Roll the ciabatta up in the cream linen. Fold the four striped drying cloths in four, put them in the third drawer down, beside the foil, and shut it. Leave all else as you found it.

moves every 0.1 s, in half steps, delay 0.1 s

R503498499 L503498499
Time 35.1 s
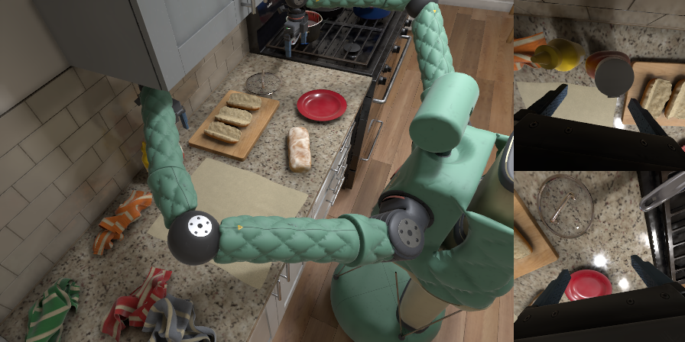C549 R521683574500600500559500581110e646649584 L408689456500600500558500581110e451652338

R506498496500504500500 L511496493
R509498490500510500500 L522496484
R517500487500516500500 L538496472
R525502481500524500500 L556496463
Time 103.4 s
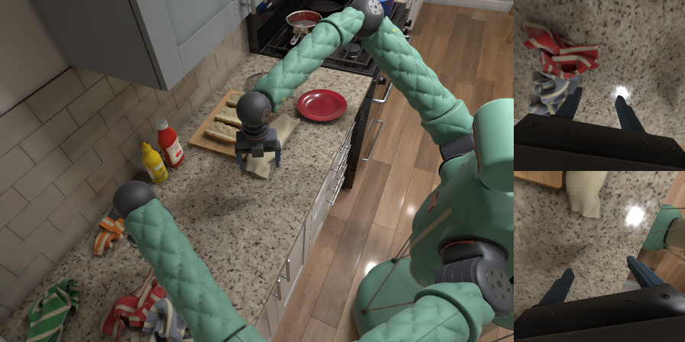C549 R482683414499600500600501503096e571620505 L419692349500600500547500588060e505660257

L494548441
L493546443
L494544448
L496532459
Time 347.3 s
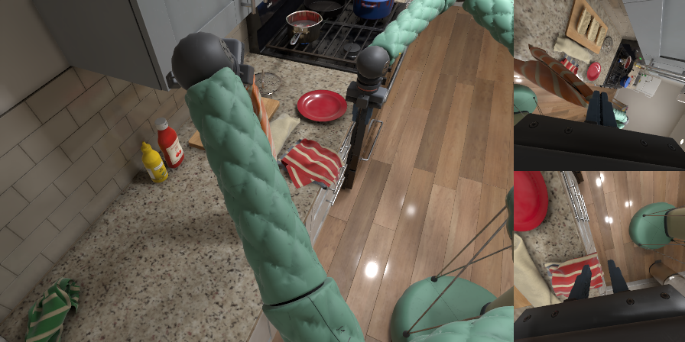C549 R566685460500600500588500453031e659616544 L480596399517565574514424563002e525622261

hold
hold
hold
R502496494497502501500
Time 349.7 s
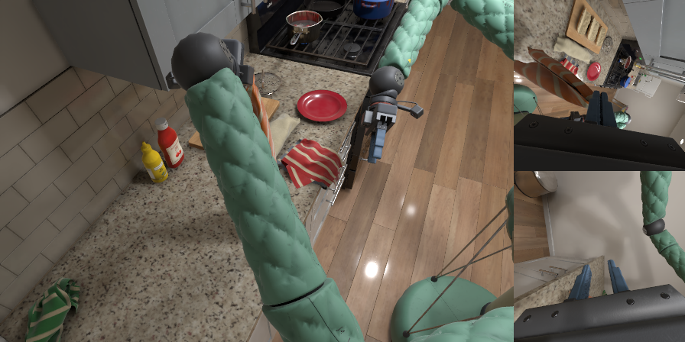C549 R553650387466531411486405473031e644610538 L480596399517565574514424563002e525622261

R462444475446544458500
R459450485444546457500
R459460495447544456500
R459468504449544456500e471514491
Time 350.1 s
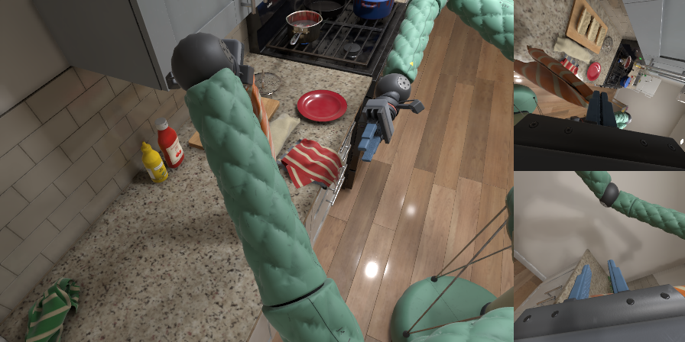C549 R545642385446513417456412515031e639610536 L480596399517565574514424563002e525622261

R458478514452542459500e472514489
R462486519454542460500e474512490
R467496525455542463500e476510490
R472502527458540466500e476508490
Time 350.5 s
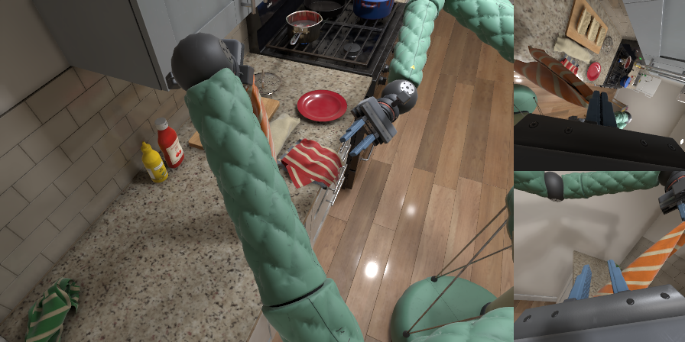C549 R536639389425506435445441559031e635610534 L480596399517565574514424563002e525622261

R476508530462538467500e478508491
R481512532467536471500e480506491
R487516534469534473500e482504490
R490518532472532476500e482504490
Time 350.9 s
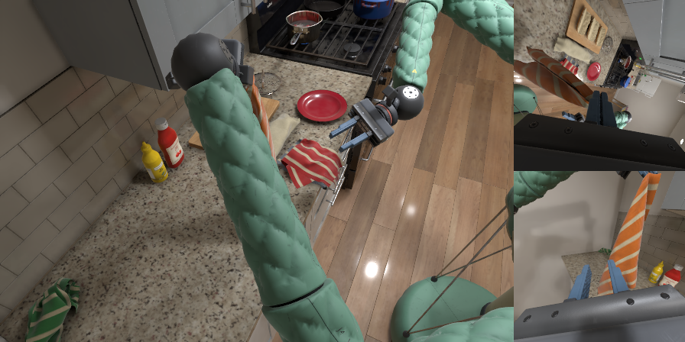C549 R531642396411510455454473585031e631610532 L480596399517565574514424563002e525622261

R495518530477530480500e483502493
R498516527480526483500e485502493
R501514523483524486500e483508493
R502514520487520487500e485508493
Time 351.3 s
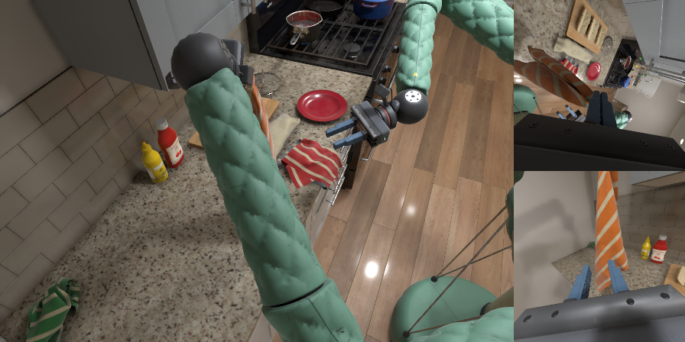C549 R529647402406517472470492595031e629610530 L480596399517565574514424563002e525622261

R503510516488516490500e490504497
R505506512492512493500e492506498
R504502508e496502499
R503500503499502497500e496504499
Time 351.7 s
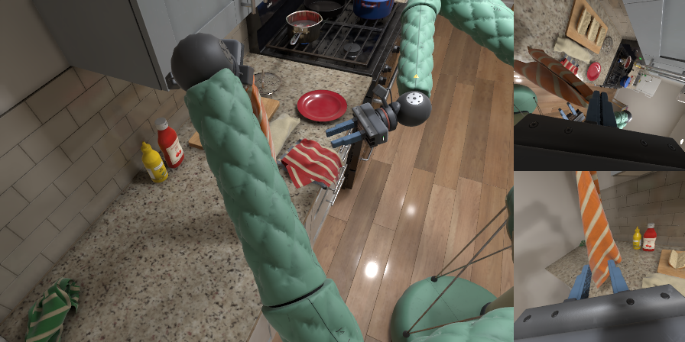C549 R530649405404520479478500598031e628609530 L480596399517565574514424563002e525622261

Re496506499
hold
hold
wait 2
R506496502
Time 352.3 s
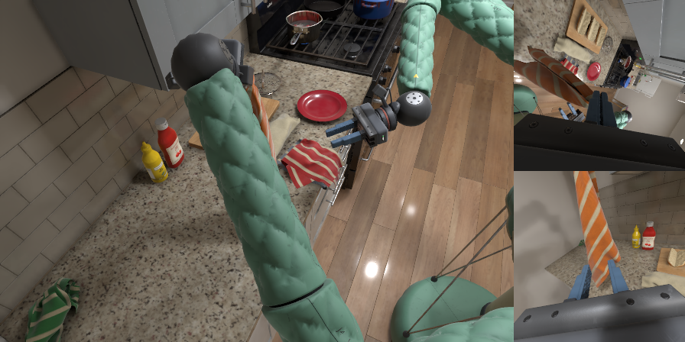C549 R530649405404521479479500598031e628609530 L480596399517565574514424563002e525622261

hold
hold
hold
R503502509501498496507
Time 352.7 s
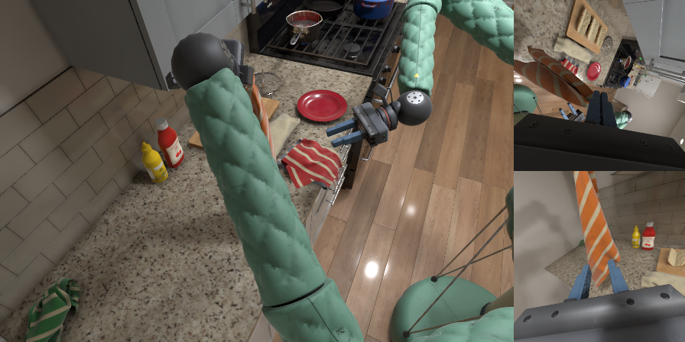C549 R530649405404521479479500598031e628609530 L480596399517565574514424563002e525621261

R505506523505492491500
R505508537507486483500 L504496501
R504510547509482478500e565464521
R499514550510480476500e561446511
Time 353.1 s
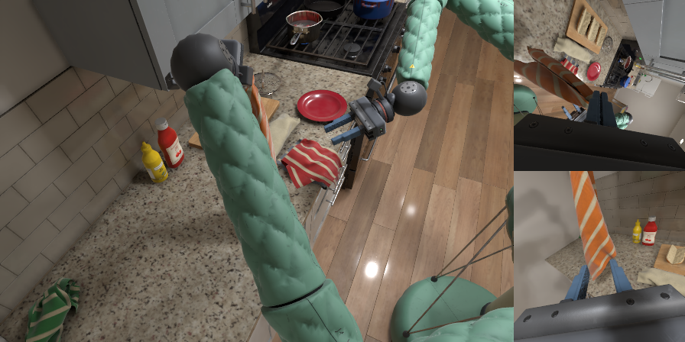C549 R530651412410533472470498595038e640604534 L480596399517565574514424563002e525621261

R494516546510480474500
R487516540511480472500
R481516534511478472500e512406468
R478516524510478476500e493408456
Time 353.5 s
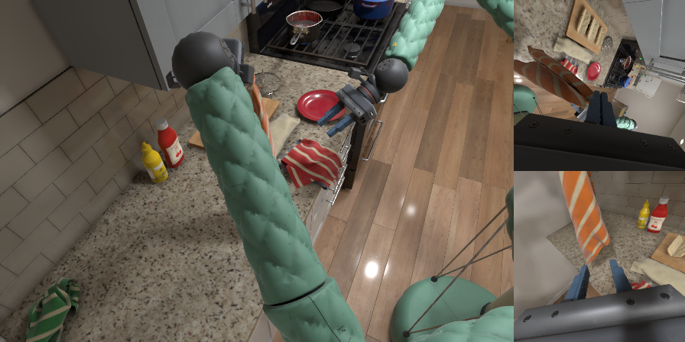C549 R527656421424552462454498589038e649587532 L480595399517565574514424563002e525622261

R477514518509480480500e478396436
R477510514507482485500e470400430
R476504509504484495500e467434445
R477504505500486500500e465490478
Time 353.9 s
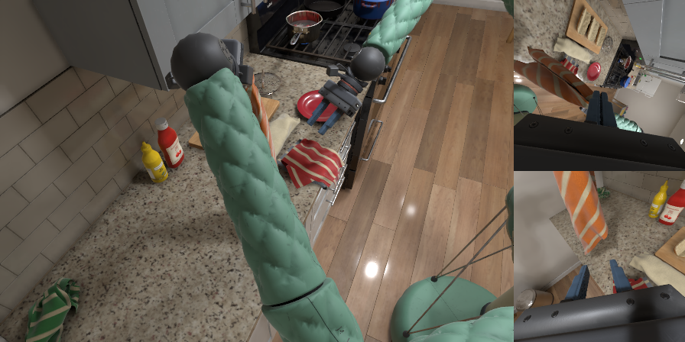C549 R521658425435561454442500581038e647569522 L480596399517565574514424563002e525622261

R479504502500486500500e467544512
R477506501500484500500e468588536
R472508502499482502500
R466506502497480501500
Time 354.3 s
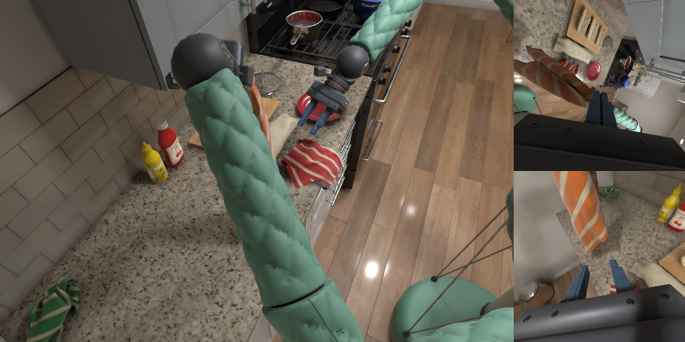C549 R515659425441561447433500574038e643583527 L480596398517565574514424563002e525622261

R462506500497480501500
R459508495499478502500
R454510487499474504500
R452514480497470503500e429612492
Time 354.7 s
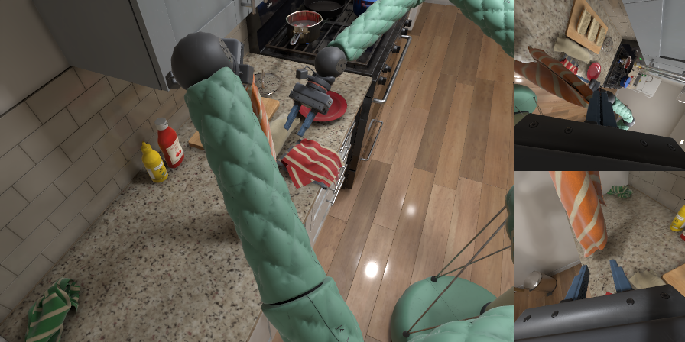C549 R505662425451560437421500561038e634607532 L480596399517565574514424563002e525622261

R456522473497468501500e424598480
R464524468499472502500
R476524469499480502500
R487518475499486502500
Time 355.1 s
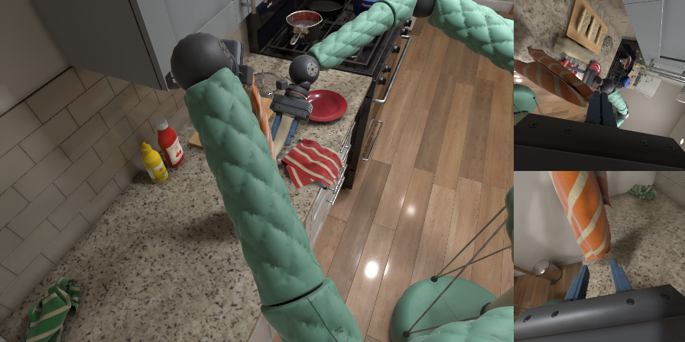C549 R496668419465559427410500544038e622622529 L480596399517565574514424563002e525621261

R498506487
R503498497500498500500
hold
hold
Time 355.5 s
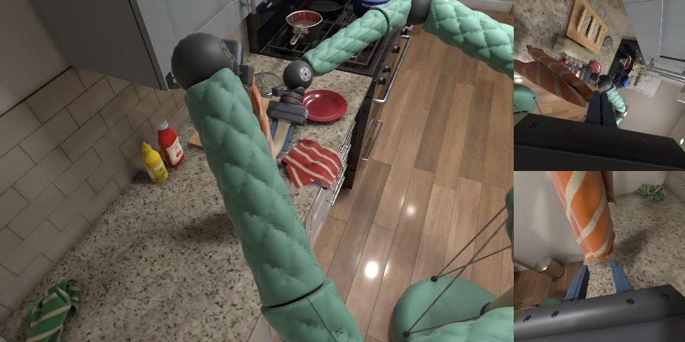C549 R496669417467558426409500541038e620624528 L480595399517565574514424563002e525621261

hold
hold
hold
hold
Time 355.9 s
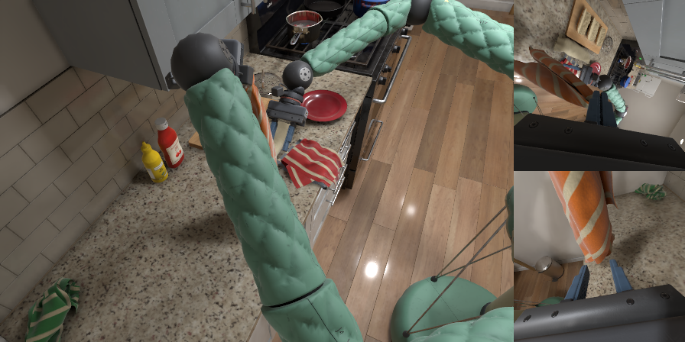C549 R495669417467558426409500541038e620624528 L480596399517565574514424563002e525621261

hold
hold
hold
hold
